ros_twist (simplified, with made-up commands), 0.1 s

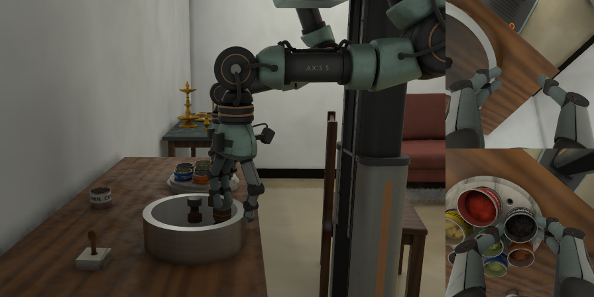R 239 -236 58, 0 2 -100, -49 87 1, 46, tips 0 -32 145, 12 31 146, -12 31 147. L 240 268 132, 0 -1 -100, -49 87 -1, 60, tips 0 39 145, 12 -38 146, -12 -38 146. Base. Camera 295 913 373, -5 -98 -21, -100 5 -1

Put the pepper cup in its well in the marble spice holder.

right_twist: {linear: {x: -0.002, y: 0.004, z: 0.008}, angular: {x: 0.00, y: 0.00, z: 0.00}}
right_gripper: {position: 0.033}
right_thumb: {thumb_x: 0.000, thumb_y: -0.051, thumb_z: 0.010}
right_index: {index_x: 0.000, index_y: 0.040, index_z: 0.010}
right_middle: {middle_x: 0.000, middle_y: 0.040, middle_z: 0.010}
left_twist: {linear: {x: 0.172, y: -0.040, z: -0.014}, angular: {x: 0.00, y: 0.00, z: -0.44}}
left_gripper: {position: 0.037}
left_thumb: {thumb_x: 0.000, thumb_y: 0.000, thumb_z: 0.000}
left_index: {index_x: 0.000, index_y: 0.000, index_z: 0.000}
left_middle: {middle_x: 0.000, middle_y: 0.000, middle_z: 0.000}
cmd_vel: {linear: {x: 0.000, y: 0.000}, angular: {z: 0.00}}
